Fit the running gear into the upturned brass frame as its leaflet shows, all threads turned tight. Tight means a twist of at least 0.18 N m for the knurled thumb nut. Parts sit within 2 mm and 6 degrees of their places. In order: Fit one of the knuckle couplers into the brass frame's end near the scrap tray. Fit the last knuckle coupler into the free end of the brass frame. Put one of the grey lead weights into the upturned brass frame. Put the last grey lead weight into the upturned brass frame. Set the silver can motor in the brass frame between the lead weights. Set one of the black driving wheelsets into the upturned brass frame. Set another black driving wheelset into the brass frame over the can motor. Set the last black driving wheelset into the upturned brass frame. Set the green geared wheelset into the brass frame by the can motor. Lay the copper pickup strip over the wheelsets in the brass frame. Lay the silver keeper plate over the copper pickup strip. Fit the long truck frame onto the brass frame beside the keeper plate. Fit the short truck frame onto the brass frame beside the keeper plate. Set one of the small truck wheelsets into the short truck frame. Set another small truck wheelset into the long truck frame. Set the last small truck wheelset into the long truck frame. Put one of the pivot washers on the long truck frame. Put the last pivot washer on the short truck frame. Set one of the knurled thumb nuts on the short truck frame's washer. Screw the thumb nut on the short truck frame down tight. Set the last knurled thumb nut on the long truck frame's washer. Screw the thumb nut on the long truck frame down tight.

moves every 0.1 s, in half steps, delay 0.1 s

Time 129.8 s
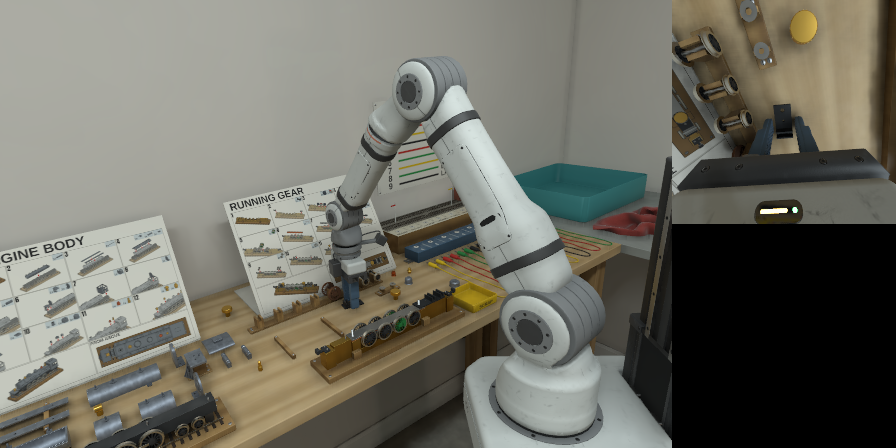C519 R496636488499600500536500407031e536511437

hold
R500500500500500500469
hold
hold
hold
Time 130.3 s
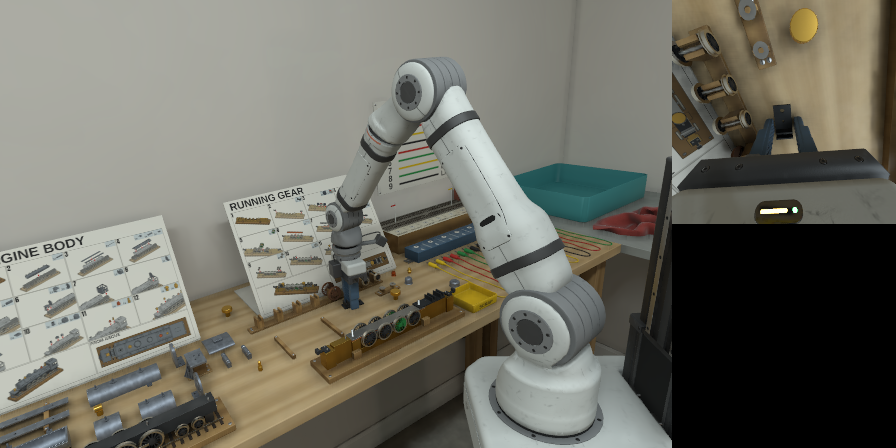C519 R496636488499600500536500407024e536511437

hold
hold
R501486497
R500470494
R497452472500496500500
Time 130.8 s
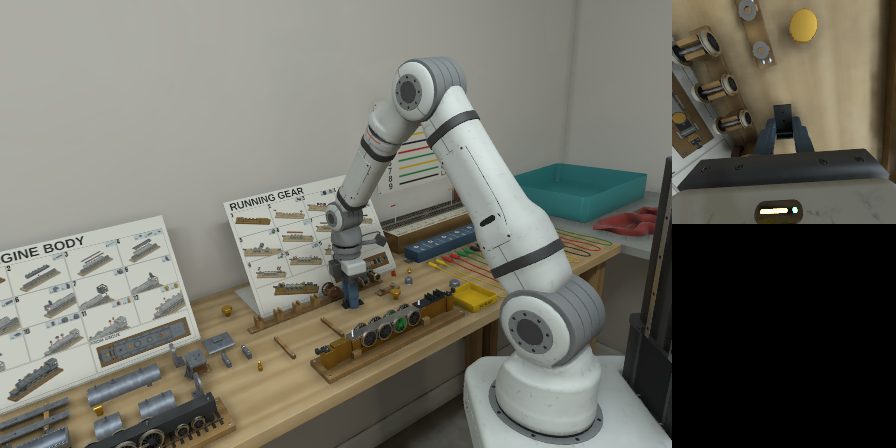C519 R497634488499600500536500407024e537509435

R495440445500494500500
R492434416500492500500
R492438397500490500500
R489460390500488500500
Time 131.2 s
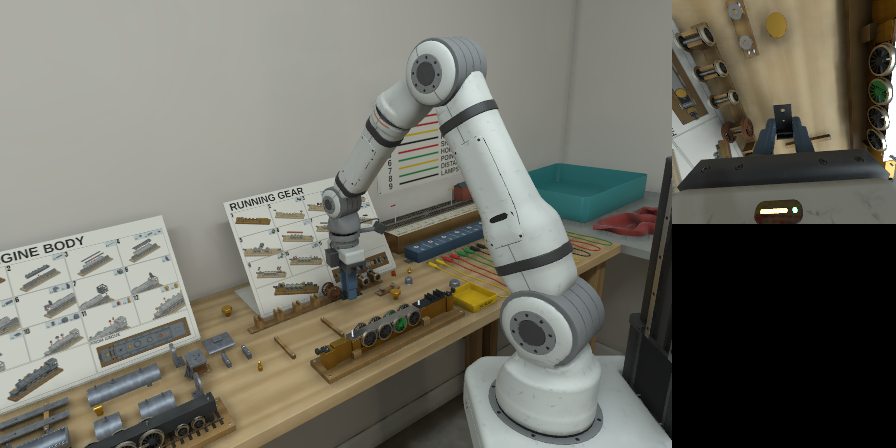C519 R495622474499600501540501408024e544501420

R489482388497488499500
R489494388497488499500
R489498390498490501500
R491500396498490501500
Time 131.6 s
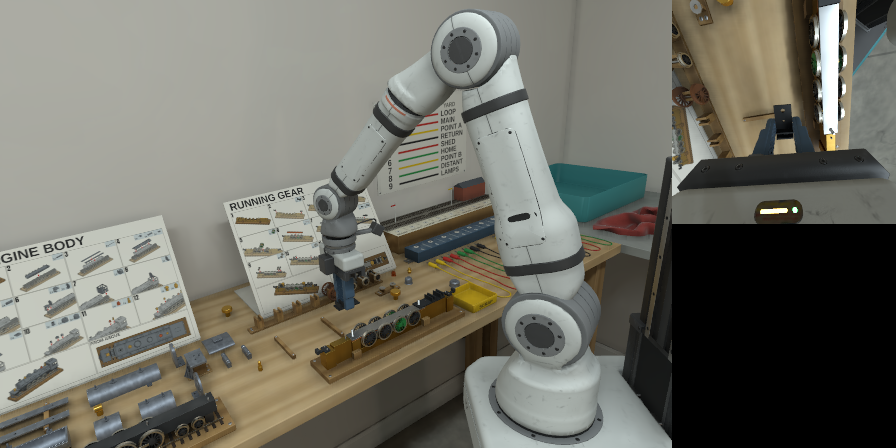C519 R493618450500600501548501412024e549496407

R492502410498490501500
R495504439
R498504467500496500500
R498502488
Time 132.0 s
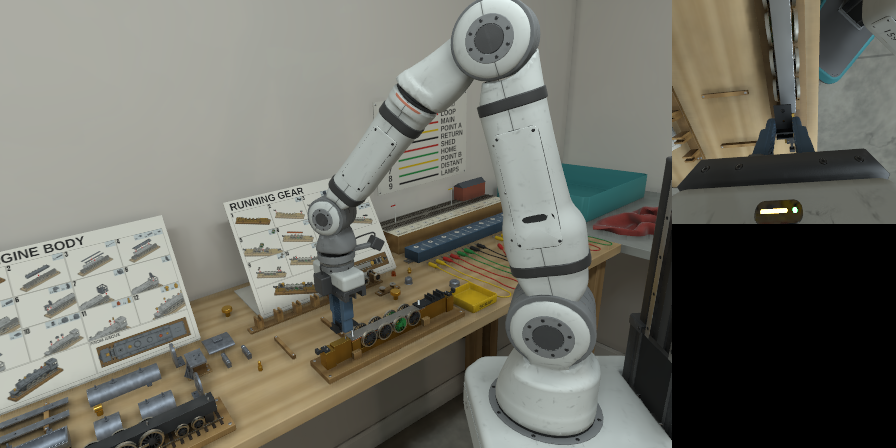C519 R492618433499600500553500415024e551495402

R497500497
hold
R500500500
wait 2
R500506500
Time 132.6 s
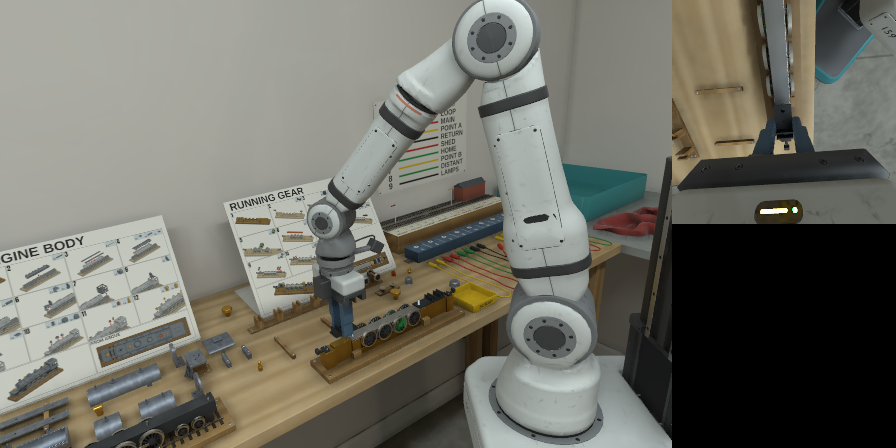C519 R491618432499600500554500416024e551495402

R500510500
R500508500
R500504500
R500502500
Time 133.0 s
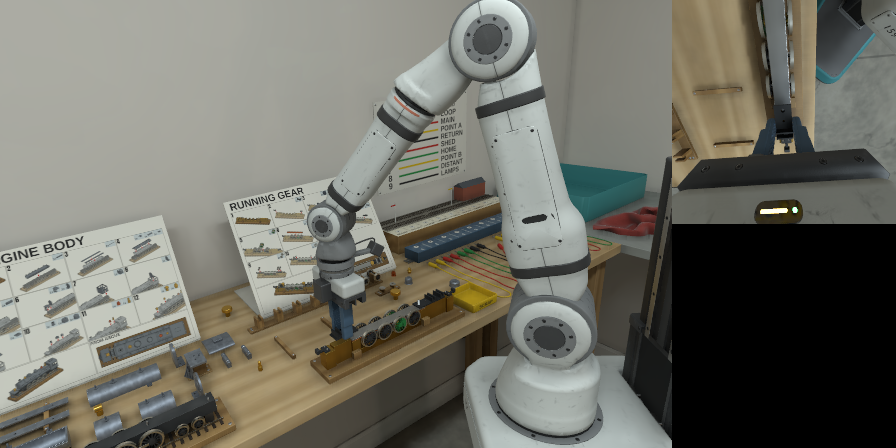C519 R491620432499600500554501416024e550496402

hold
hold
R500506500
R500510500
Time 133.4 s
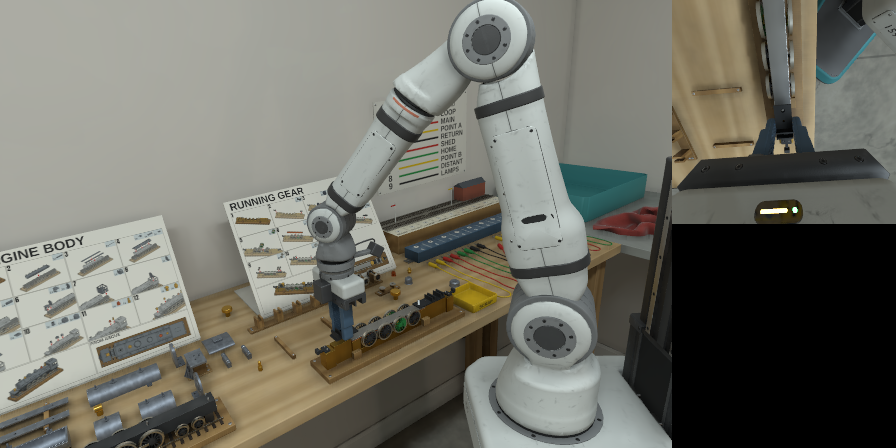C519 R491621432499600500554501416024e549496403

R500512500
R500510500
R500506500
R500504500
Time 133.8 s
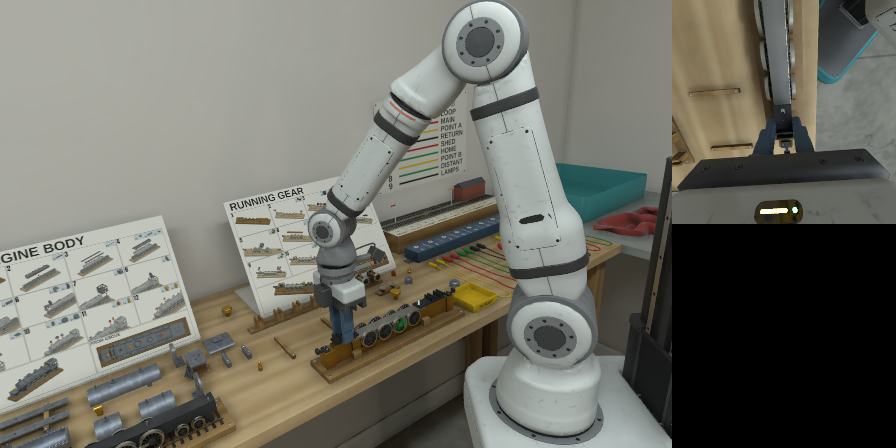C519 R491623432500600500554500416024e548496403

R500502500
hold
hold
hold
R500500500500500500510
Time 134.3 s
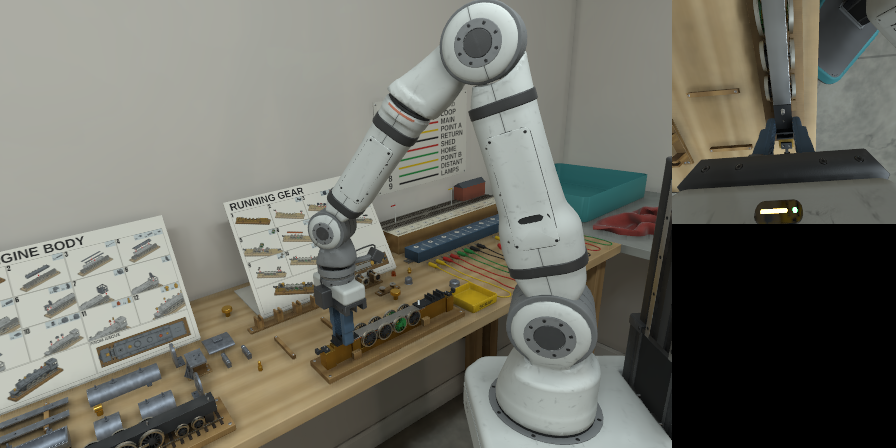C519 R491623432499600500554501416024e548496404

R500500500500500500507
hold
hold
hold
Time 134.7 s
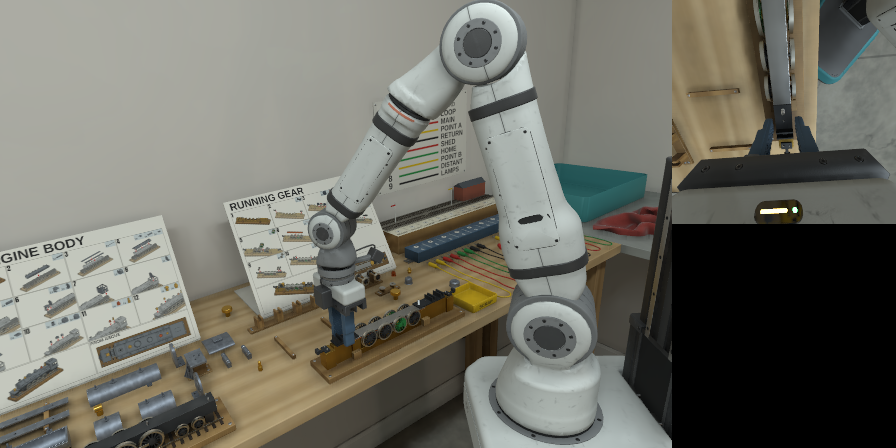C519 R491623432500600500554500416031e548496404

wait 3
R500490500500500500517
R500482500
R500476500
R501476502
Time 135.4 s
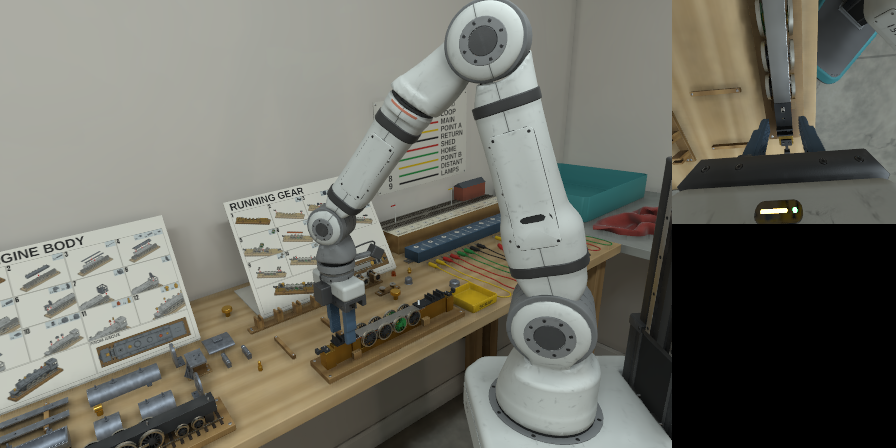C519 R491620432499600500554500416048e550496402

R501484515
R502494533
R503500562500502500500
R506500584
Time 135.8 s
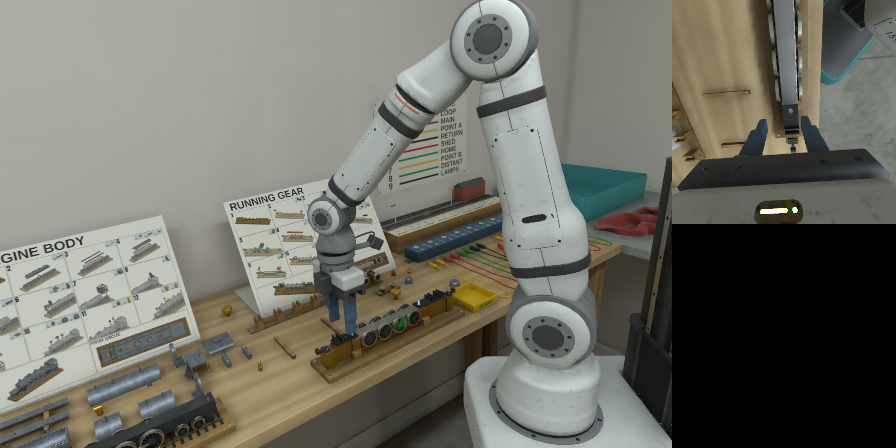C519 R492618439499600500553500415048e550496404

R507500599
R507500605500500500500
R507500607
R507500607
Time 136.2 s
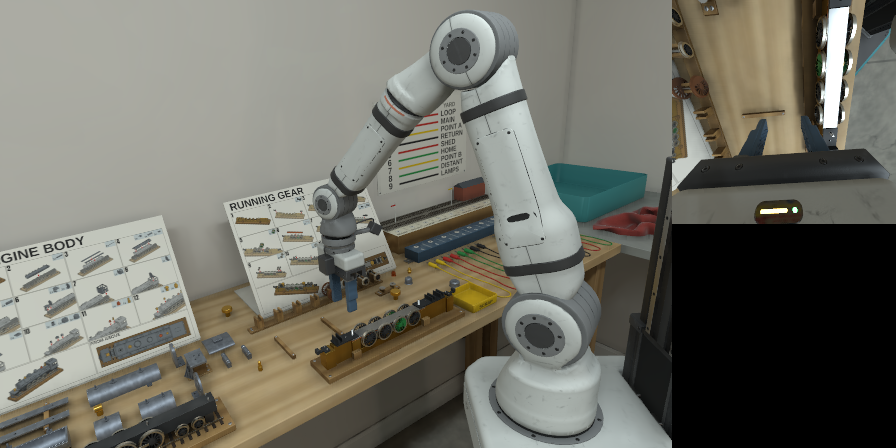C519 R493618462499600500553500415048e546499415

R507504605502502499500
R507510605
R507516607
R507522605
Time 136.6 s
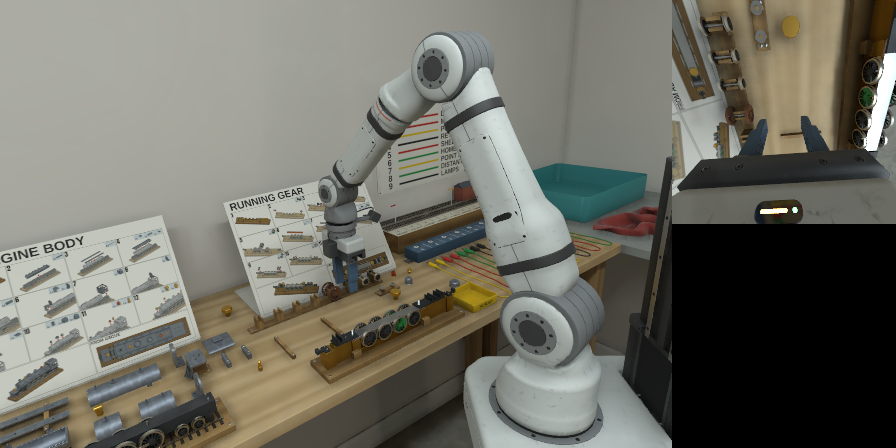C519 R495620485499600500552500415048e542504428

R506526595
R506526582
R505520555
R502512527500502500500
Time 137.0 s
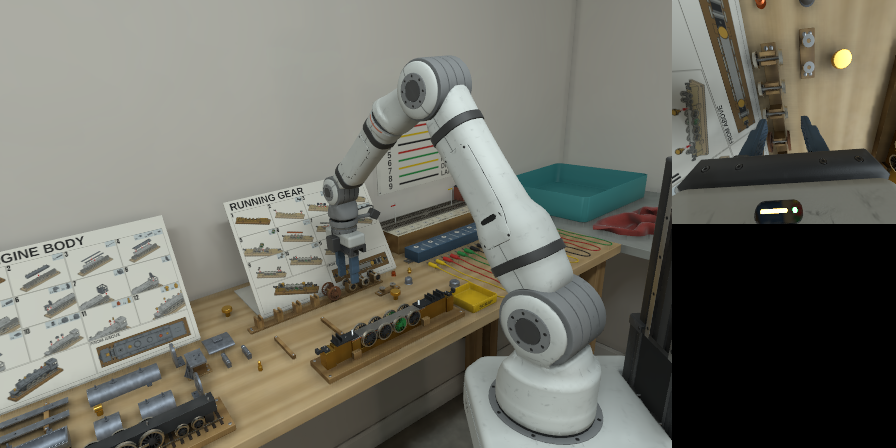C519 R496625502500600500552500415048e539512440

R501506508
hold
R500500500
hold
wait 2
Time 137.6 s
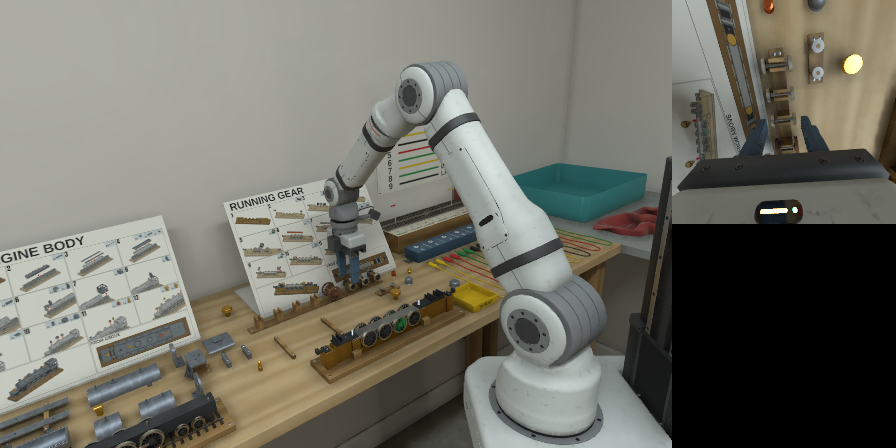C519 R496626504500600500552500414048e538513441

R500508500
R500518500500498500500
R500524500
R498522501
R499516498
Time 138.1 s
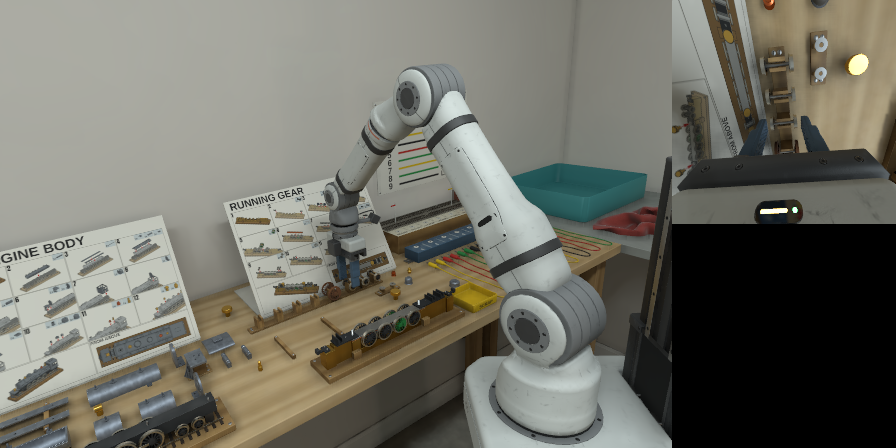C519 R496630504500600500552500415048e537514443

R500508500
R500504500
hold
hold
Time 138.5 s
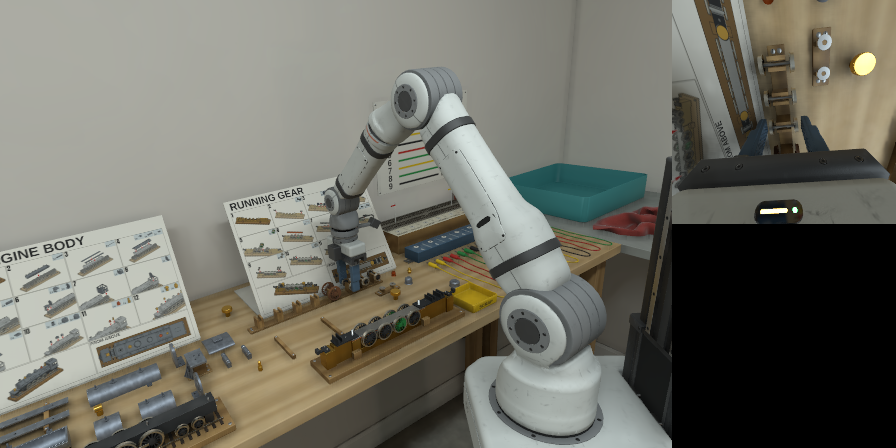C519 R496632504500600500552500415048e537515444

R500498500500500500460
R500498500500500500460
R500500500500500500460
R500500500500500500460
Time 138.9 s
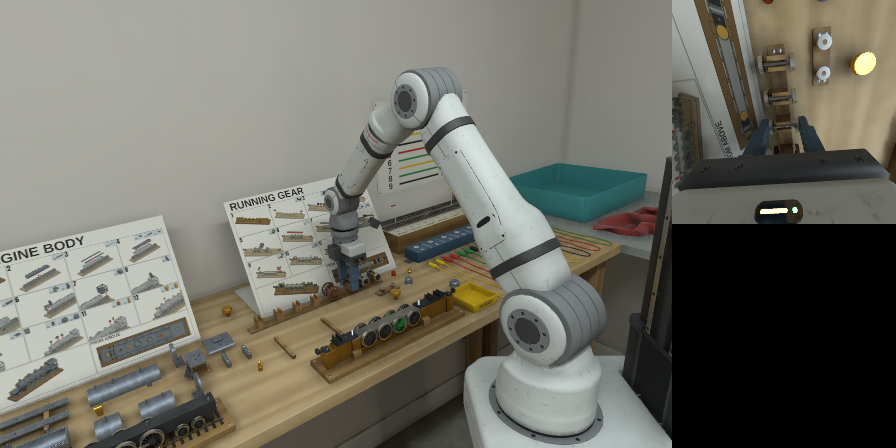C519 R496632504500600500552500415038e537515444

hold
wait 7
R500488500
R500474500
R500458500
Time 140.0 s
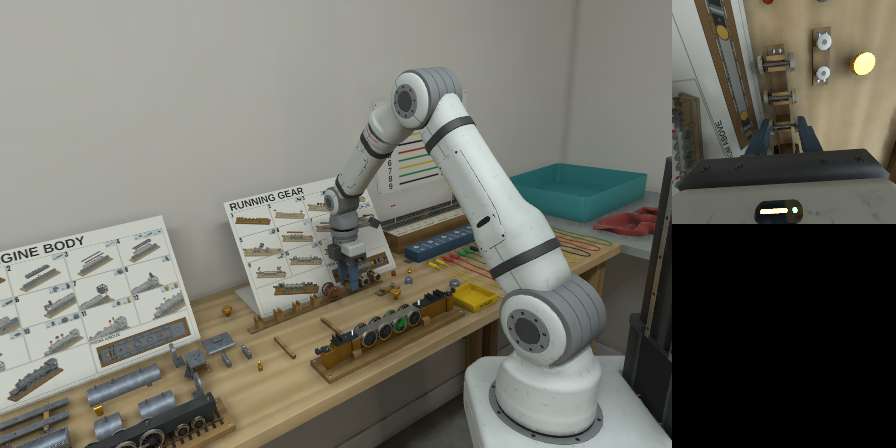C519 R496630504500600500552500415037e537514443

R500450494
R499448477
R497454457
R492472431
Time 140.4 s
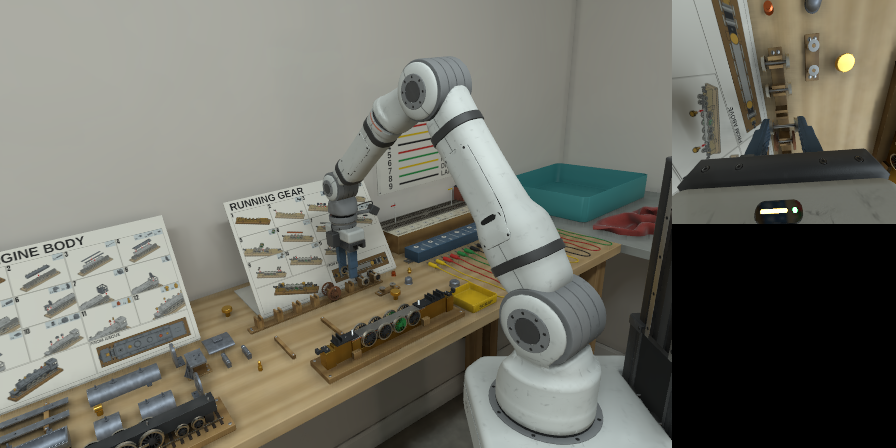C519 R496620500499600500552500415037e540508436

R489490409
R490498398500498500500
R491498396
R491498394
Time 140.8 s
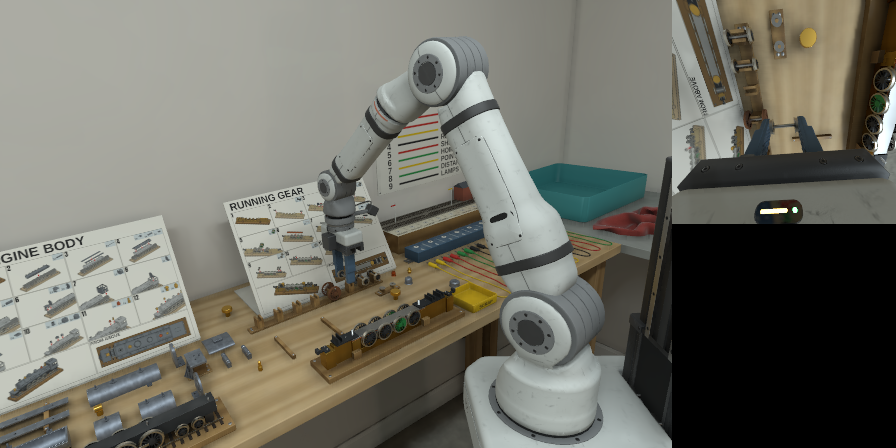C519 R494617481500600501553501415037e543502423

R489500394
R489500396
R489500396
R489500396
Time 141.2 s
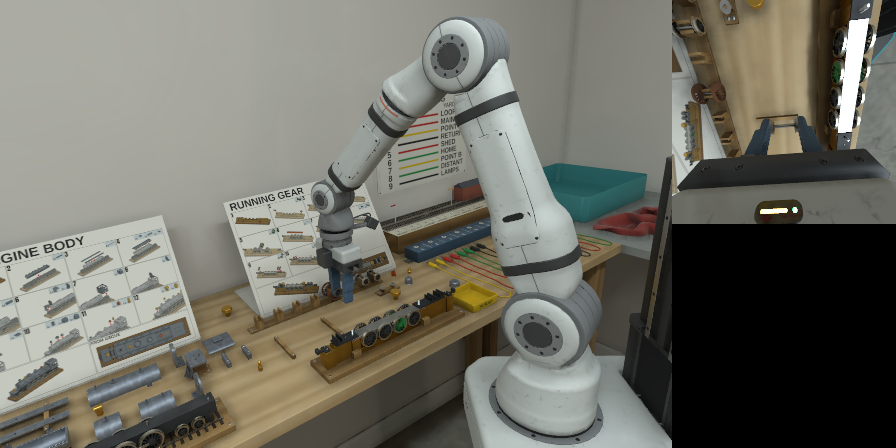C519 R491617458500600501553501415037e546498411

R489500396
R490500404
R492500418
R495502447
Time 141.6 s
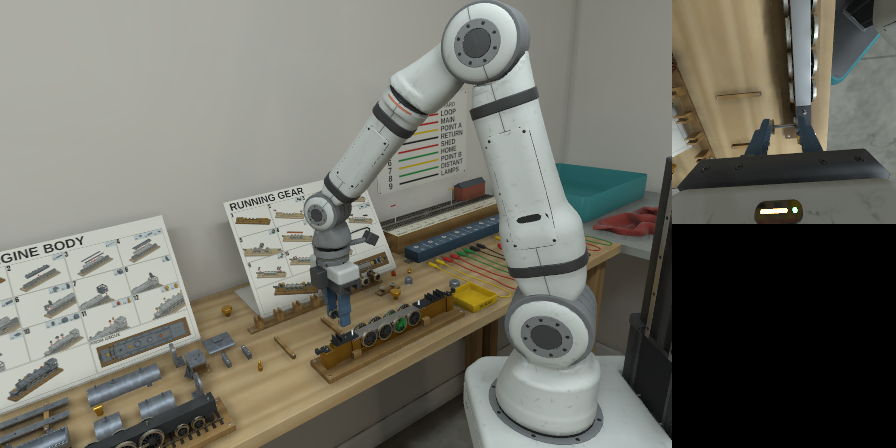C519 R489617436500600501553501415037e550496403

R495502472
R497502490
hold
hold
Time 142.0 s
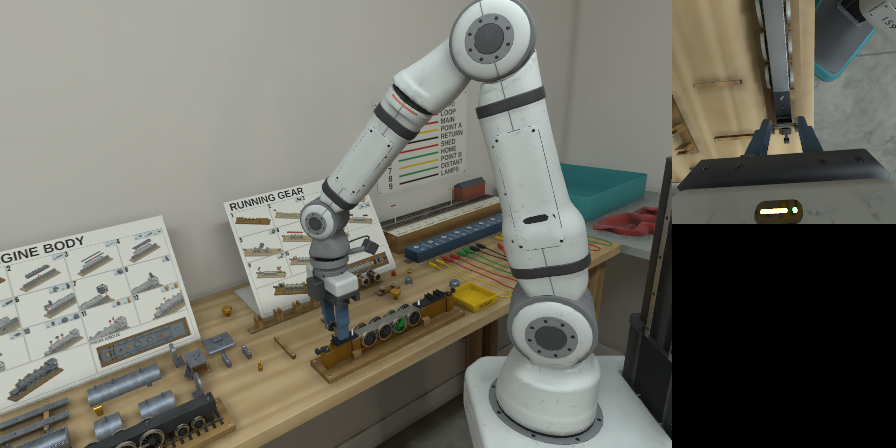C519 R488618430499600500553500415037e550496402

R500510500
R500520500
R500522500
R500518500
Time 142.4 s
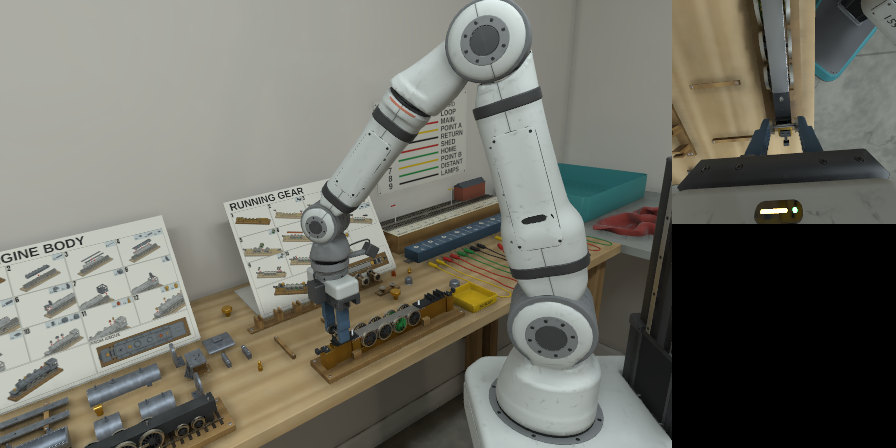C519 R488621430500600500553500415037e548496403

R500512500
R500508500
hold
hold
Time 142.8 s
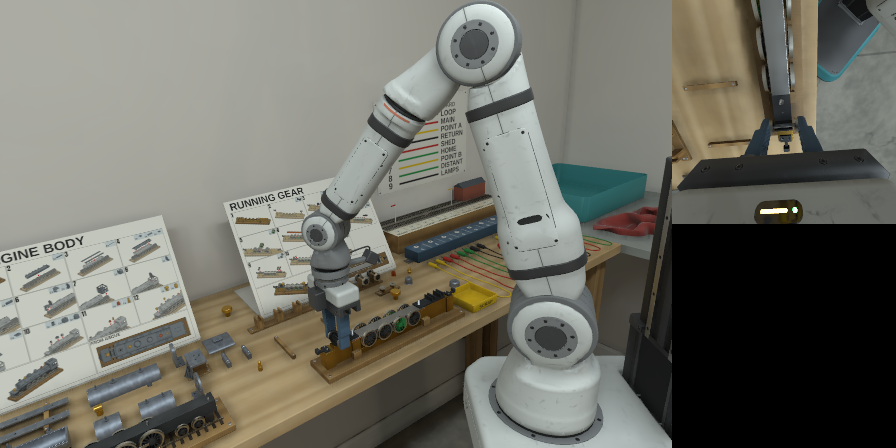C519 R489623430500600500553500415037e546497403

hold
R500500500500500500510
R500500500500500500508
hold
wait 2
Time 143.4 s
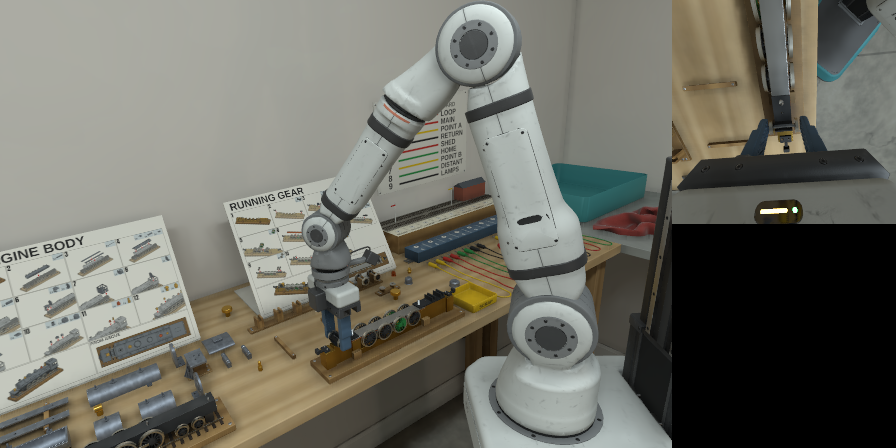C519 R489623430500600500553500415045e546497403

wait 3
R501490502500500500503
R501480502
R500472500
R500470500
